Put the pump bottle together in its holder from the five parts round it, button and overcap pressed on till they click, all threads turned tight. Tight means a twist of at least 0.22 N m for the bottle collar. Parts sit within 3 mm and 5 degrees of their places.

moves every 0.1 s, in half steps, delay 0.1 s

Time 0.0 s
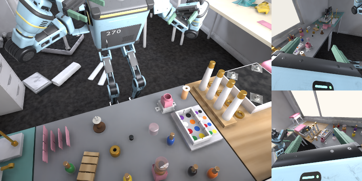C549 R463568410590520461458510410110e365614416 L554603454443526422430534563110e600656531

hold
B504502500
B516506500
B531512500
B543517500
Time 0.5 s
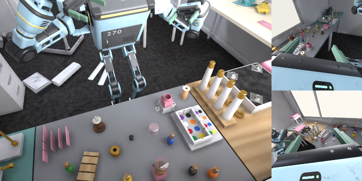C549 R465567408590520460458510410110e366614414 L556602452443526422430535563110e601656529

B550520500
B550520500
B544518500
B533513500
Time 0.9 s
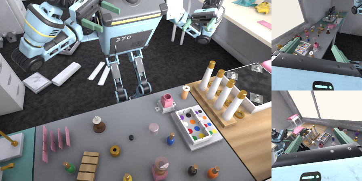C549 R482568390590520461458510410110e381614399 L572603434443526422430534563110e616656513

B518507500
hold
hold
hold
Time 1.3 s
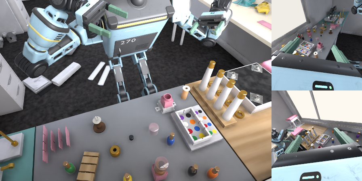C549 R486568385590520461458510410110e388614391 L577603429442526423430534563110e623656506

hold
hold
hold
hold
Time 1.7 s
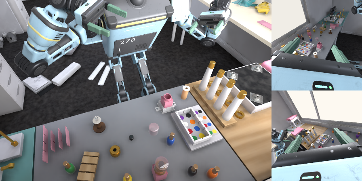C549 R486568385590520461458510410110e387614392 L577603429443526422430534563110e622656506

R516516502500500504497
R535536504503500508491
R553556509505500514500
R564570512506498516494
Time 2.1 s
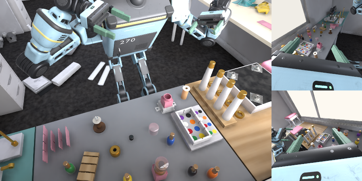C549 R491573386589524461458510410101e390614390 L577603429443526422430534563110e623656506

R570574513506498517500
R570574513506500517495
R570574513506500517500
R570574513506498517494
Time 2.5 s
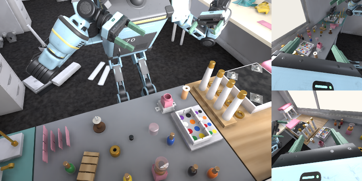C549 R506589388585537463457508410090e403616383 L577603429443526422430534563110e623656506

R570574513506498517500
R570574513506500517494
R570574513506500517500
R570574513506498517494
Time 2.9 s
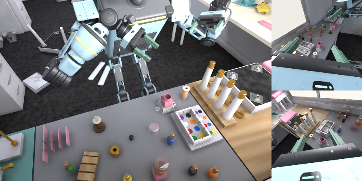C549 R521605391579550465457506410078e419619378 L577603429443526422430534563110e623656506

R568572513506498516500
R568572513506500516495
R570574513506500517500e570514501
R570574513506498517494
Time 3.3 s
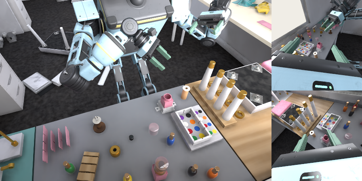C549 R536621394573561468457504410067e436624376 L577603429443526422430534563110e623656506

R570572513506498517500
R568572513506498517494
R568574515506500517500
R568572513506500516497
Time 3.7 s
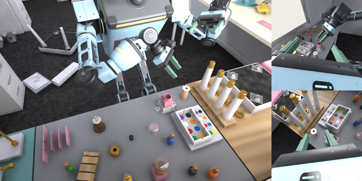C549 R551637397564571472458502409055e451627378 L577603429443526422430534563110e623656506

R559574510506498516500
R549574505506498516500
R532562499503500512500
R518546496503500508500
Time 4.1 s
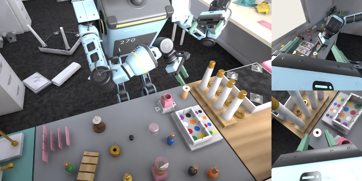C549 R563653399555579475458501409052e464631383 L577603429443526422430534563110e623656506

R506524497
hold
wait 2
R500500500
R500504500
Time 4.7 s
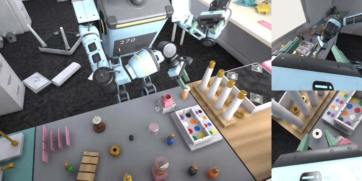C549 R565657398553581475458500409052e466633384 L577603429443526422430534563110e623656506

R502512500500502500500
R506518497
R510520495
R510520495
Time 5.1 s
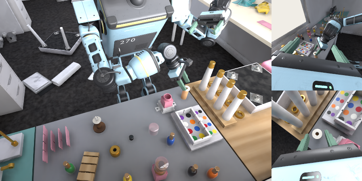C549 R566660398553581475457500410052e466634385 L577603429443526422430534563110e623656506

R508516497
R506508497
hold
hold
